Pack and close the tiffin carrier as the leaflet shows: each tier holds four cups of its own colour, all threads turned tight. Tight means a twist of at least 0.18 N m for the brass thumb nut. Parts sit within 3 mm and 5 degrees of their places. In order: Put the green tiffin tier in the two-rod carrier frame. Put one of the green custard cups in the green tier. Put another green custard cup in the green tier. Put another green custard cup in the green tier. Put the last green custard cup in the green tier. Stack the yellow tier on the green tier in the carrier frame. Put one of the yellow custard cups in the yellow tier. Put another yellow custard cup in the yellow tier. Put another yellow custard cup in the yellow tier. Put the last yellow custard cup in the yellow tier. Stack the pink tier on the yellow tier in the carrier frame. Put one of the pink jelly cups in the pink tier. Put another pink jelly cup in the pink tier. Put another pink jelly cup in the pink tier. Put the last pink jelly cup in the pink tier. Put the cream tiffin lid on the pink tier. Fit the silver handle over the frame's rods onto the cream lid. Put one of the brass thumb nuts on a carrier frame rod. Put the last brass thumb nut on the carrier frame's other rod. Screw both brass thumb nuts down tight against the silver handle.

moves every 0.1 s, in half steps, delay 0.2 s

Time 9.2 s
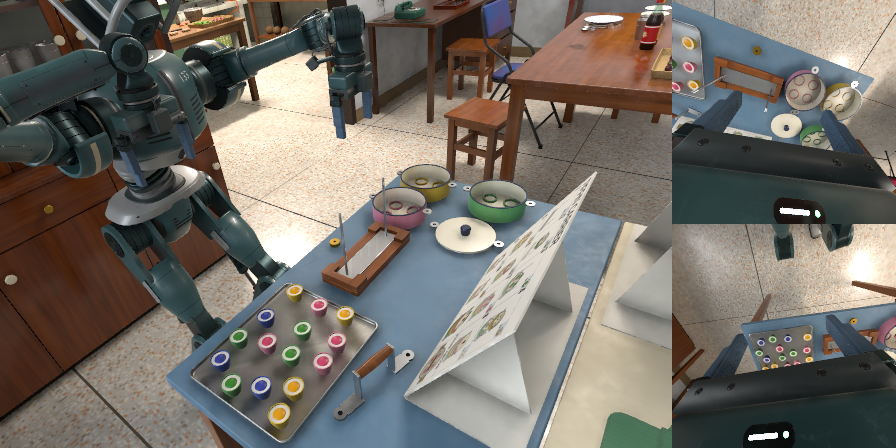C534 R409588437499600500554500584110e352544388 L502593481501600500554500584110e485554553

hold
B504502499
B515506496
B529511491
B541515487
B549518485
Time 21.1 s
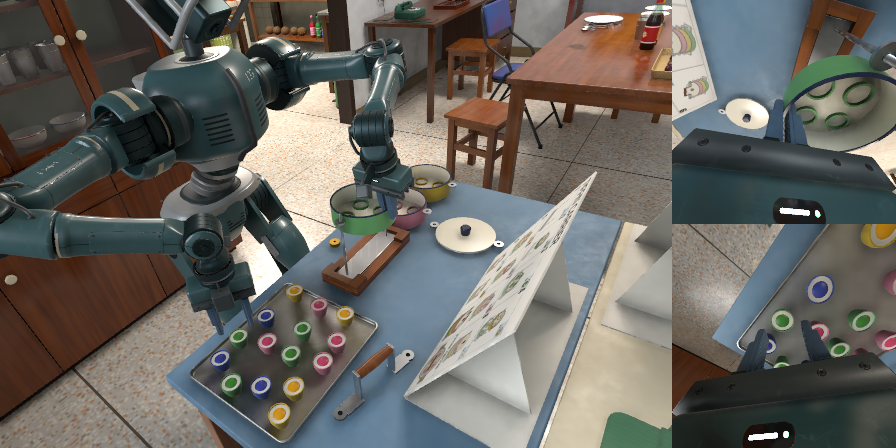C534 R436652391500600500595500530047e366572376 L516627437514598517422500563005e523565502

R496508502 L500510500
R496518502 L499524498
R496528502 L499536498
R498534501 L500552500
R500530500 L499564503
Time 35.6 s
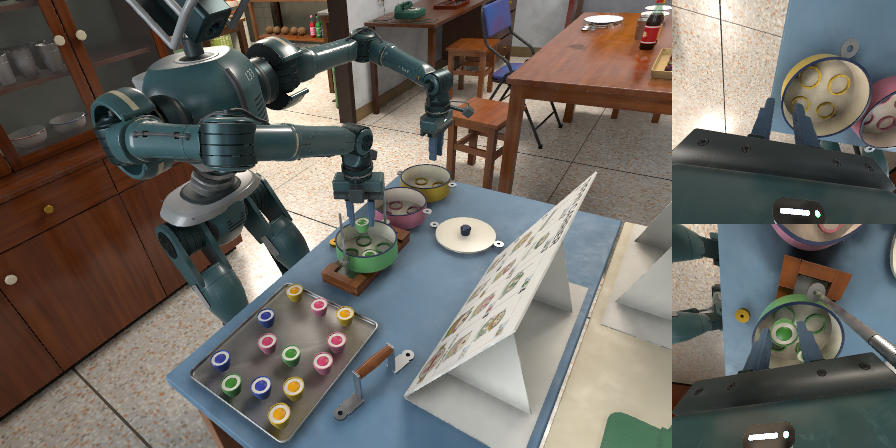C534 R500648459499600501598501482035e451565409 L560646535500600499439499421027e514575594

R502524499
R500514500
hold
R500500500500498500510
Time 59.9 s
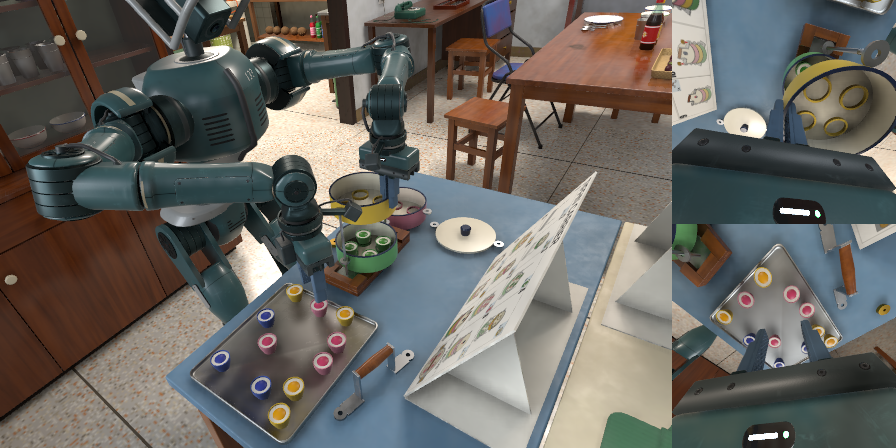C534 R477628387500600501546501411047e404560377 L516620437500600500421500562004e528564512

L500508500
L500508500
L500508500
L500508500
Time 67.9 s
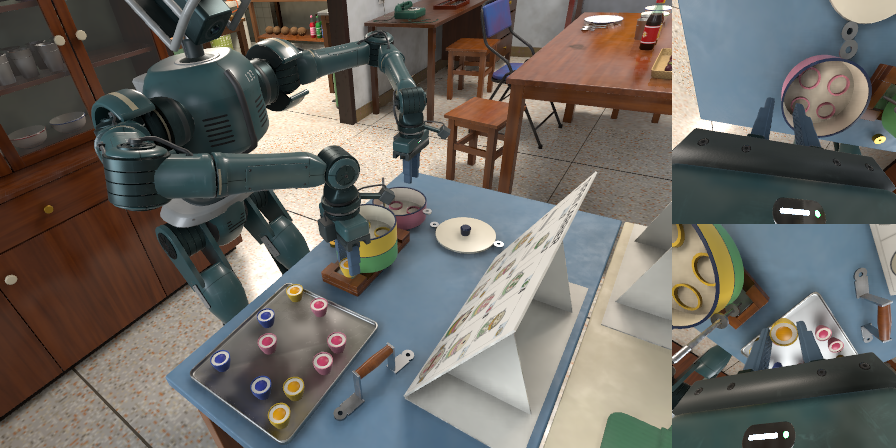C534 R494634413499600500545501411035e424563384 L538645505500600499439500421027e525575579

R552482604
R549510598500502500500
R546524591e563510563
R536524571e547508553
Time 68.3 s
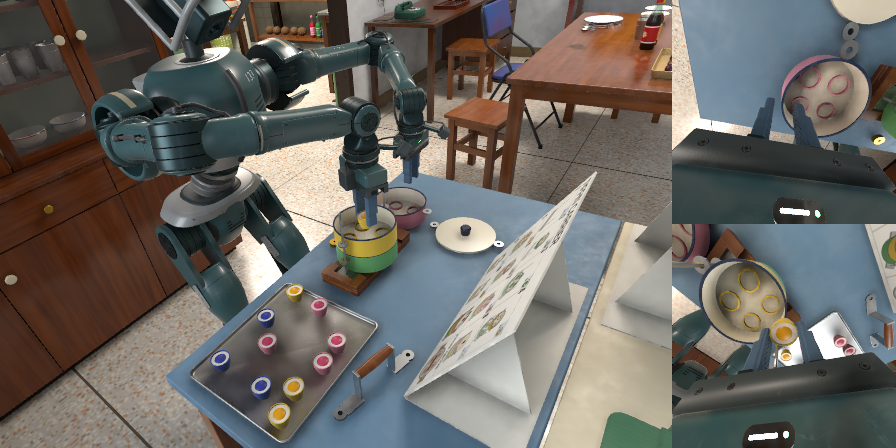C534 R504625435499600500544501410035e439558396 L538645505500600499439500420027e525575579

R524518551501502497500
R514512529
R509506514
hold
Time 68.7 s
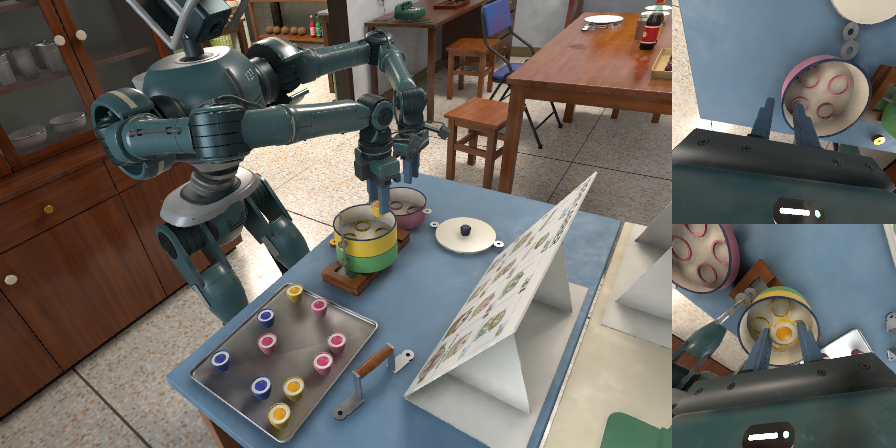C534 R511629450499600501543501410035e449560408 L538646505500600499439500420027e525575579

hold
hold
hold
hold
R500502500
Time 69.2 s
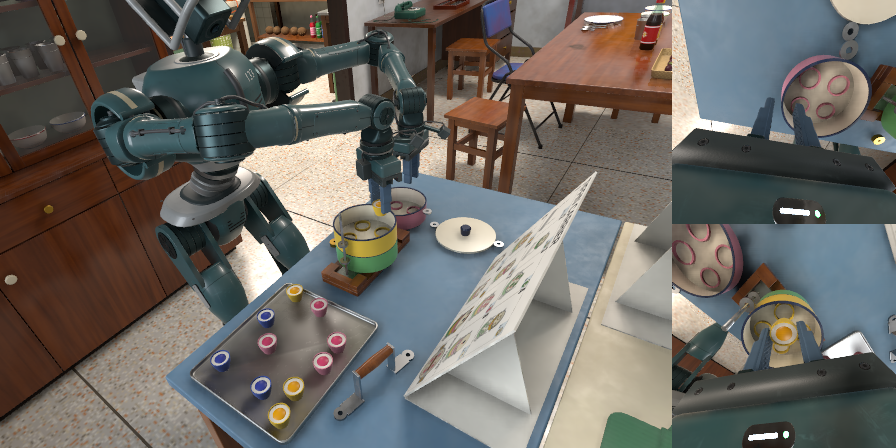C534 R512630451499600501543501410035e450560409 L538645505500600499439500420027e525575579

R500508500
R500520500
R502530499
R502538499
R500542500
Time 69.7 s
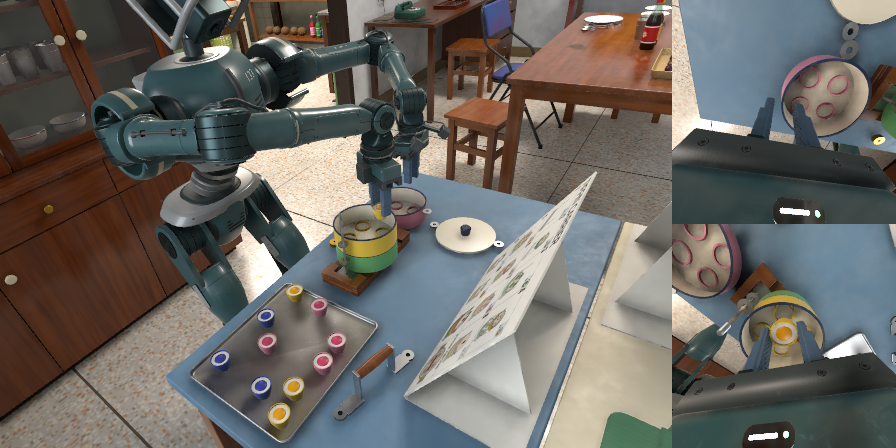C534 R512633451499600501543501410035e451561409 L538645505500600499439500420027e525575579

R500542500
R500534500
R500522500
R500512500
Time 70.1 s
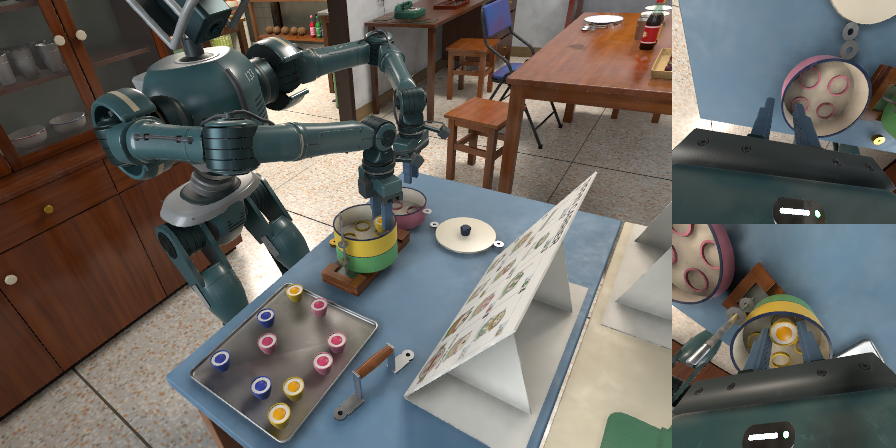C534 R512642450499600501543501410035e452566409 L538645505500600499439500420027e525575579

hold
R500502500500498500510
R500500500500498500507
hold
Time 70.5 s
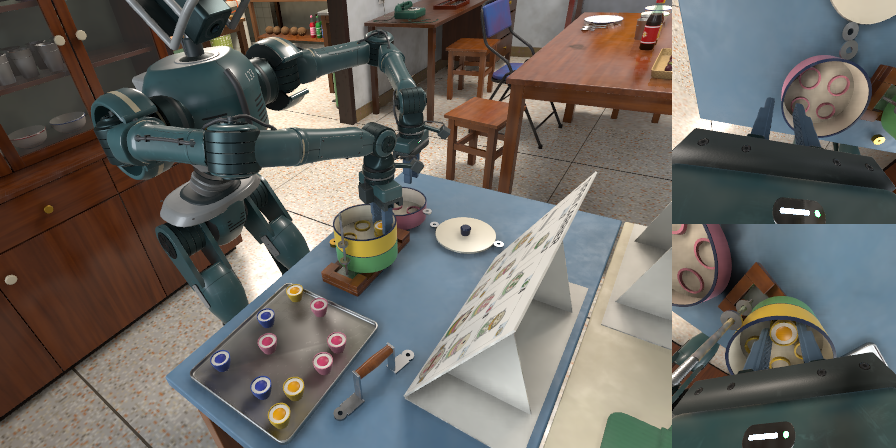C534 R512644451500600501543501410035e452568409 L538645505500600499439500420027e525575579

hold
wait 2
R500486500
R500470500
R500454500
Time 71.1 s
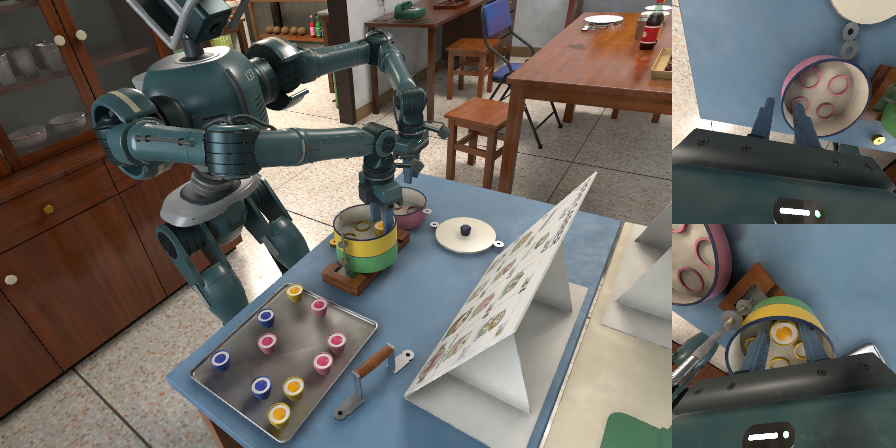C534 R512644451499600501544501410042e452568409 L538645505500600499439500420027e525575579

R499444498
R497454488
R494470474
R488486446
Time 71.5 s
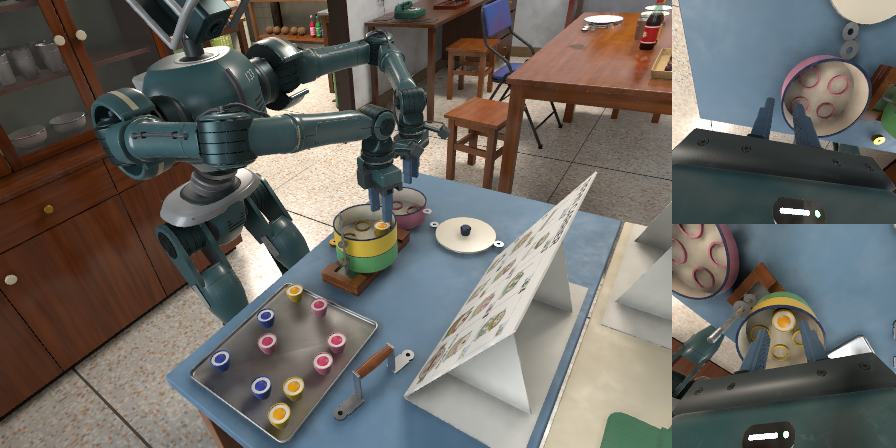C534 R512633450500600501544501410042e451563409 L538645505500600499439500420027e525575579

R480494421500500500505
R470500401
R465500390
R458502385501498502500
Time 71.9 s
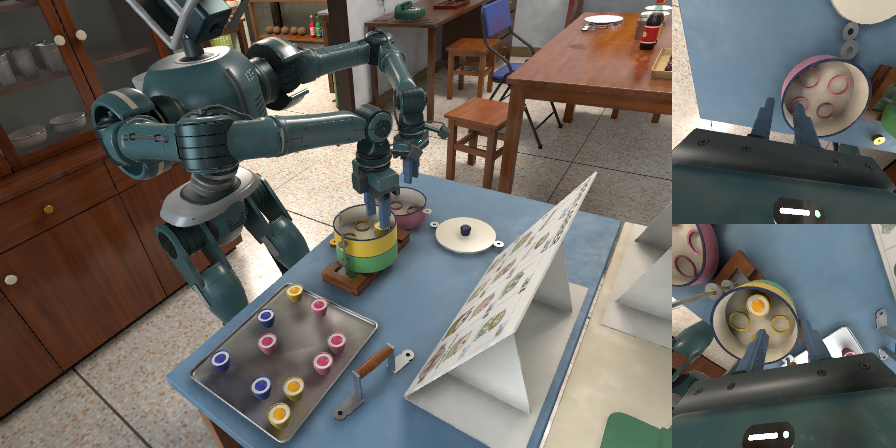C534 R508630436500600501544501410047e445561402 L538645505500600499439500420027e525575579

R452508386
R448516387e430504451
R445524389498498501500e431506458
R439532392e428512461
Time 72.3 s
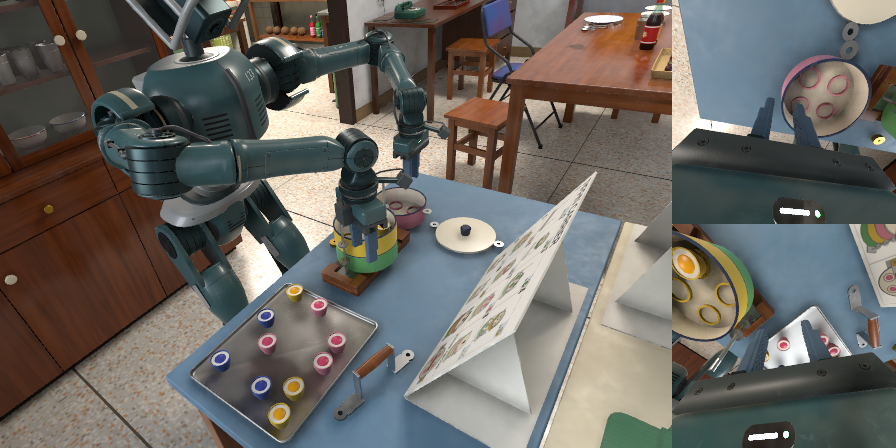C534 R499632411499600501544502410047e431562388 L538645505500600499439500420027e525575579

R434544394
R431550398
R428552399
R427548407500498500500
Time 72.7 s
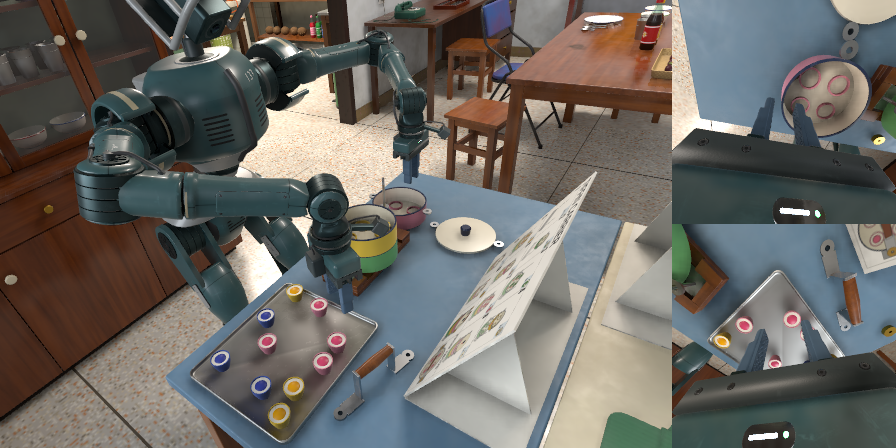C534 R486640387499600501545501411047e415565379 L538645505500600499439500420027e525575579

R428540415
R439530432
R455520453
R474512473
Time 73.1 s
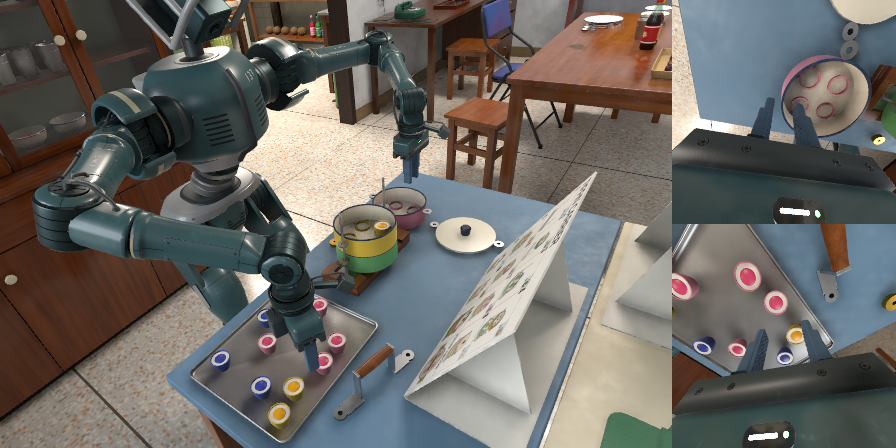C534 R470650367499600501546501411047e401571375 L538645505500600499439500420027e525575579

R489506485
R496502495
hold
hold
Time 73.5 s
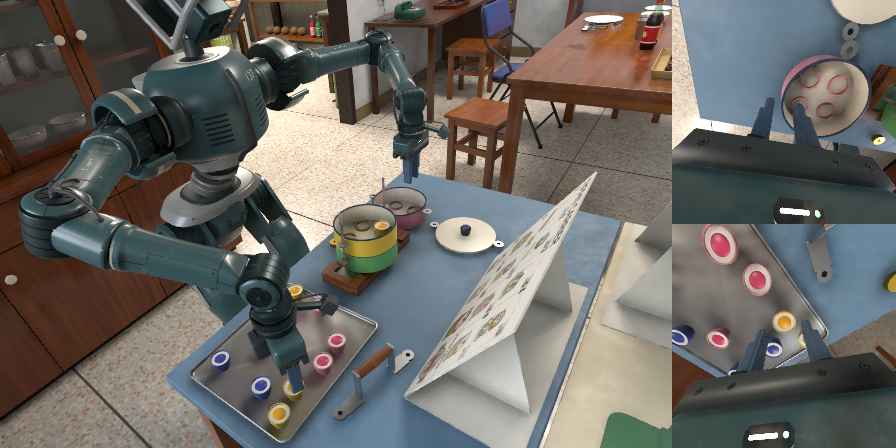C534 R465652362499600501546501411047e395573374 L538645505500600499439500420027e525575579

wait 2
R500502500
R500508500e503496501
R500520500
R500528500499498498500
R500532500
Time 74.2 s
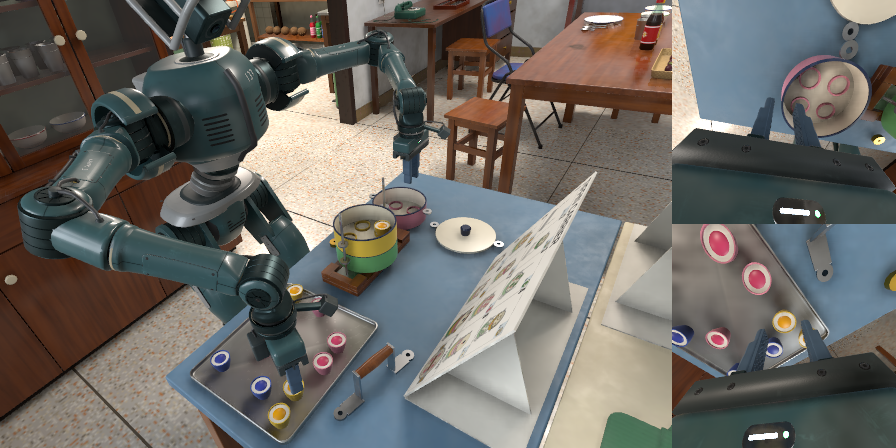C534 R465653362499600501546501411047e395572374 L538645505500600499439500420027e525575579

R501530502
R501520502
R500512500500500500484
hold
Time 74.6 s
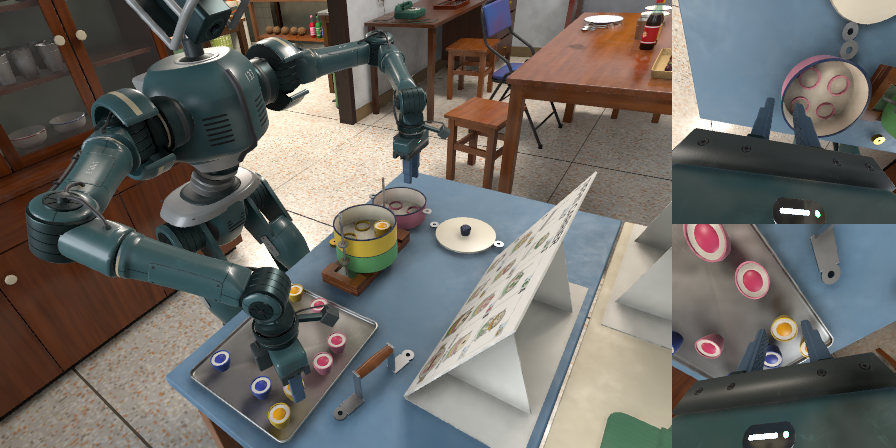C534 R465659362500600501547501412047e397575374 L538645505500600499439500420027e525575579

hold
R500500500
hold
hold
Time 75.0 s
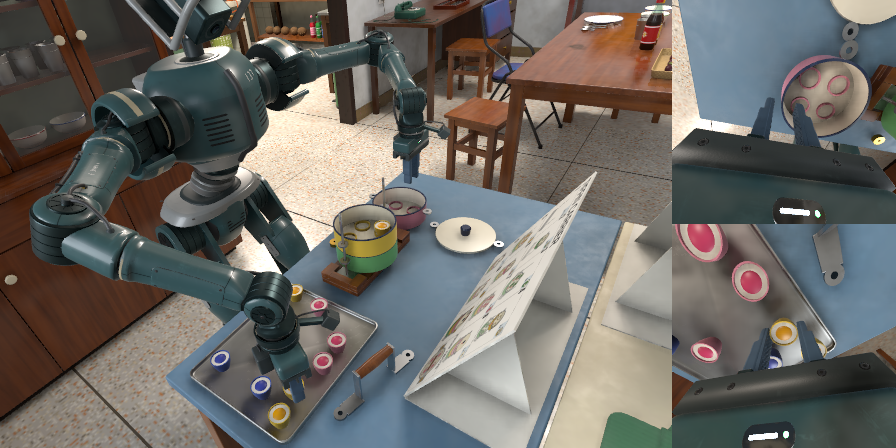C534 R465661362500600501547501412035e397576374 L538645505500600499439500420027e525575579

R500496500500500500495
R500492500
R500482500
R501474502
R505462511
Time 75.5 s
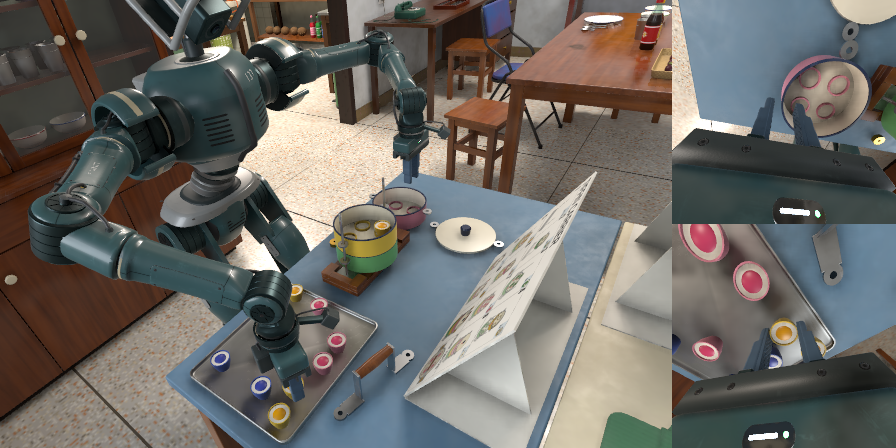C534 R465660362500600501547501412035e397575374 L538645505500600499439500420027e525575579

R508452525
R516442548500502500500
R523436571
R531432592e520460506
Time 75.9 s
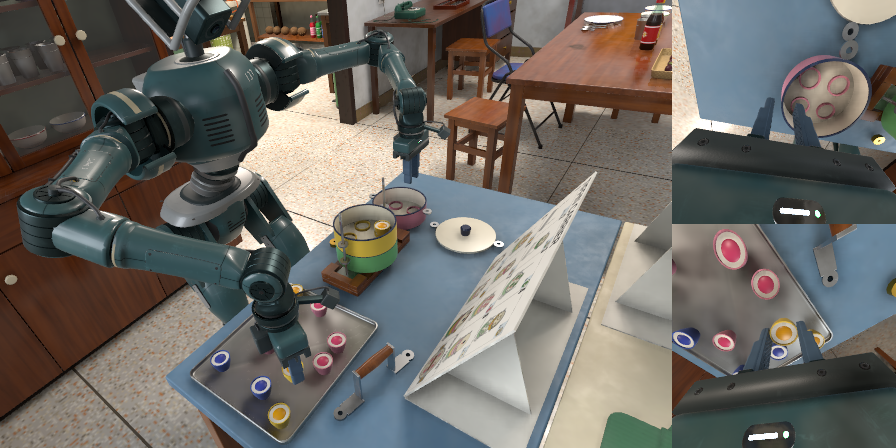C534 R466650366500600500547500412035e395572374 L538645505500600499439500420027e525575579

R535430605
R537430611501502502500
R536430613
R537430615
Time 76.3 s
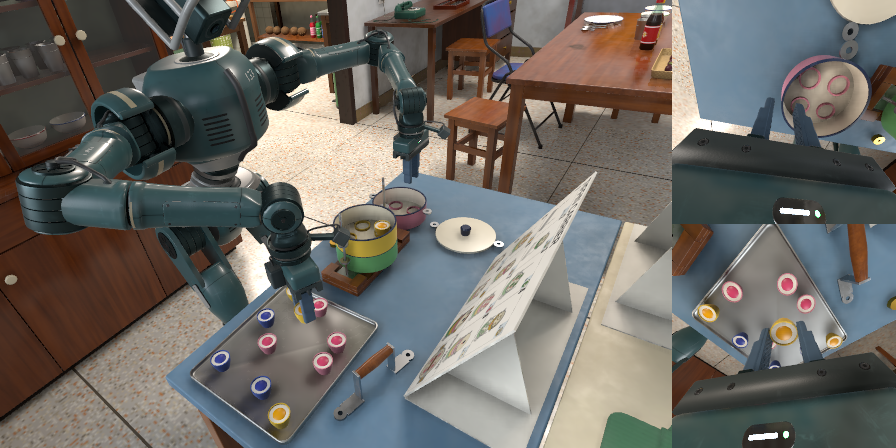C534 R473635387500600500546500411035e399564375 L538645505500600499439500420027e525575579

R537430615
R539432614500502500500e566452535
R539436614
R537446615
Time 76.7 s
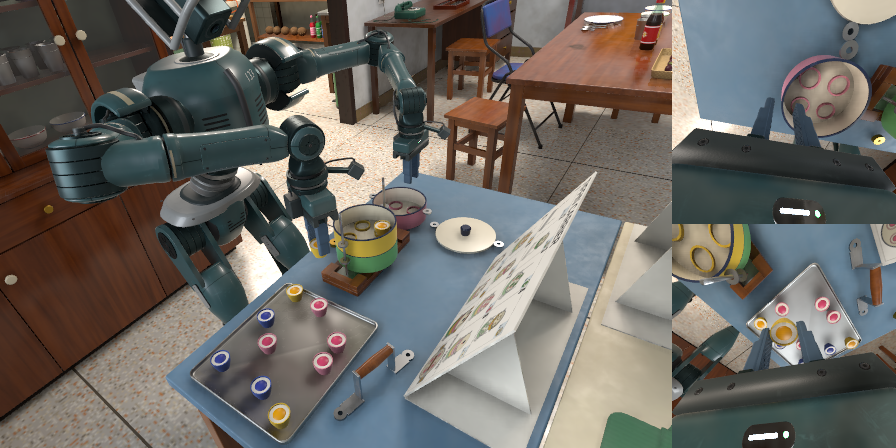C534 R481620412499600500545500411035e411556380 L538645505500600499439500420027e525575579

R536462612502502499500
R534492599
R528526582
R520558555
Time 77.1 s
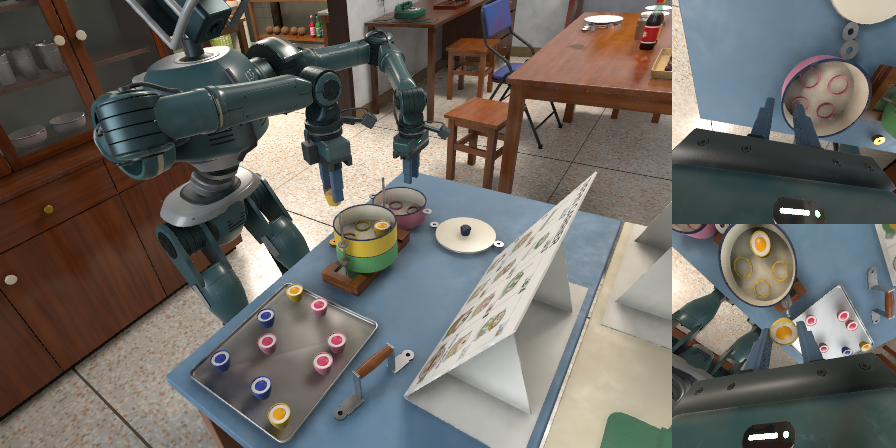C534 R489609437500600500544500410035e427547390 L538645505500600499439500420027e525575579

R510576531e532528516
R504572513e522526509
R503556505
R501536502
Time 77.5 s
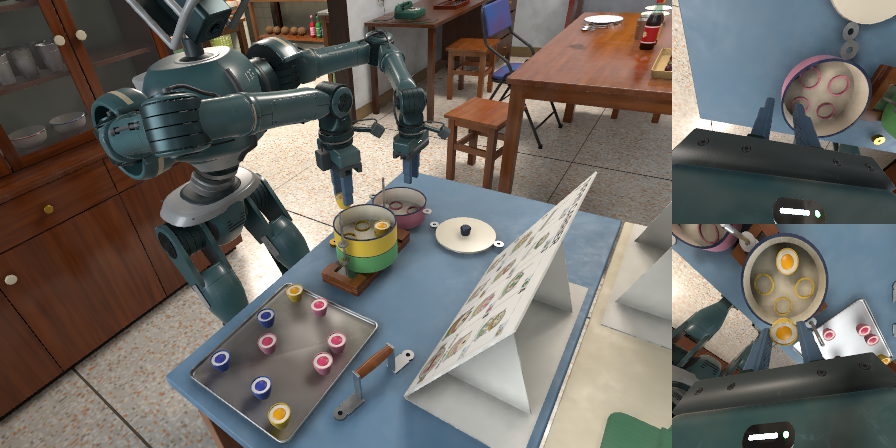C534 R492622448499600500544500410035e438551397 L538646505500600499439500420027e525575579

R500518500
hold
hold
hold
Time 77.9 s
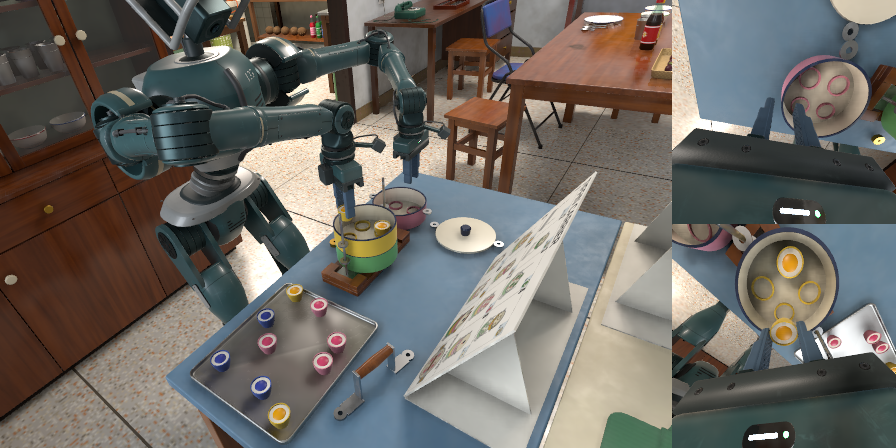C534 R492629448500600500544500410035e440555397 L538645505500600499439500420027e525575579

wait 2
R499504498
R499508498
R500520500501502502500
R500530500
R500540500
